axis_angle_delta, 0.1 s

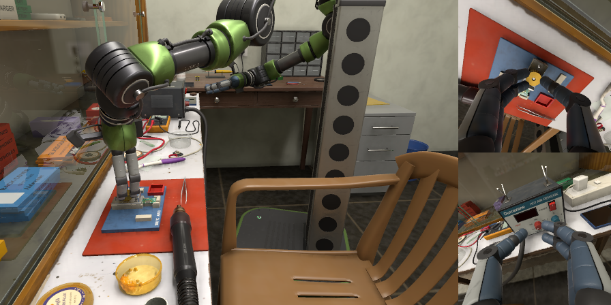R 379 -98 102, 92 30 -26, 24 -94 -25, 22, tips 0 -20 146, 12 19 146, -12 19 146. L 335 645 49, 0 2 -100, 65 -76 -1, 16, tips 0 17 145, 12 -16 146, -12 -15 146. Base. Camera 23 1133 348, 20 -90 -38, -98 -22 2

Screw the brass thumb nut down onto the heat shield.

right position: 0.0 0.0 0.0; gripper: 2.2; thumb: 0.0 0.0 0.0; index: 0.0 0.0 0.0; middle: 0.0 0.0 0.0
left position: 0.0 -0.1 0.2; rotation: -0.05 0.01 -1.00 16.7; gripper: 1.5
base: 0.0 0.0 0.0
